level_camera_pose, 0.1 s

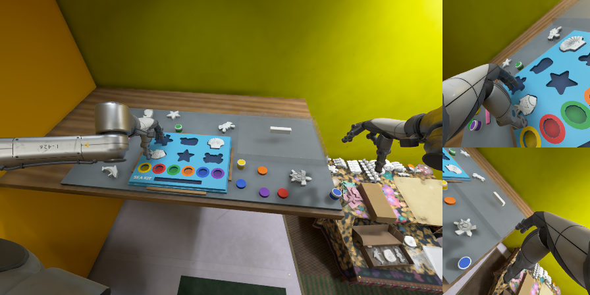R 413 435 409, 0 100 3, -23 -3 97, 104, tips 9 -10 133, 26 112 135, 6 113 135, -11 43 71. L -233 510 510, 0 100 2, -13 2 -99, 78, tips 11 -3 134, 25 -97 136, 6 -98 135, -11 -43 71. Base. Head 15 46. Camera 574, 0 71 70, 100 0 0
R603609352500600503477497597104t500500500i500500500m500500500r500500500 L442627378500600502487502401078t500500500i500500500m500500500r500500500 B500500500 E500500

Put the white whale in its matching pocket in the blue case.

L439625386500600503491503400078t500499501
